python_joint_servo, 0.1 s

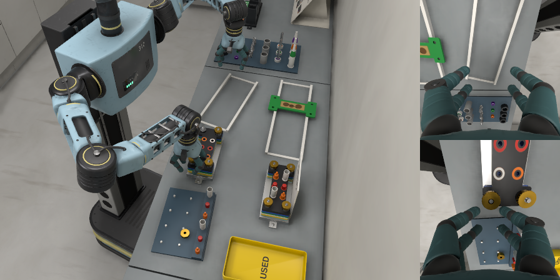R joints 91 42 -103 123 84 -79 66, 369 -104 86, 1 0 -100, 97 26 1, 31, tips 18 -24 131, 19 23 131, -19 23 131, -19 -22 131. L joints 111 104 -103 140 -88 98 -128, 295 356 171, 0 0 -100, -96 -27 0, 67, tips 19 41 131, 19 -41 131, -19 -41 131, -19 41 131. Torso joints 728. Base. Camera 799 -768 1115, -31 58 -75, 88 47 1
right.servo_j([1.592, 0.726, -1.794, 2.140, 1.464, -1.380, 1.158])
right.gripper.move(0.031)
right.move_thumb(0.018, -0.024, 0.131)
right.move_index(0.019, 0.023, 0.131)
right.move_middle(-0.019, 0.023, 0.131)
right.move_ring(-0.019, -0.022, 0.131)
left.servo_j([1.931, 1.820, -1.796, 2.438, -1.533, 1.719, -2.242])
left.gripper.move(0.067)
left.move_thumb(0.019, 0.041, 0.131)
left.move_index(0.019, -0.041, 0.131)
left.move_middle(-0.019, -0.041, 0.131)
left.move_ring(-0.019, 0.041, 0.131)
torso.move(0.728)
base.move(0.000, 0.000, 0.000)

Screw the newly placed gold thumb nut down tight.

right.servo_j([1.582, 0.640, -1.778, 2.049, 1.481, -1.386, 1.151])
right.gripper.move(0.030)
right.move_ring(-0.019, -0.023, 0.131)
left.servo_j([1.930, 1.819, -1.797, 2.435, -1.534, 1.718, -2.245])
left.gripper.move(0.068)
left.move_index(0.019, -0.043, 0.131)
left.move_ring(-0.019, 0.042, 0.131)
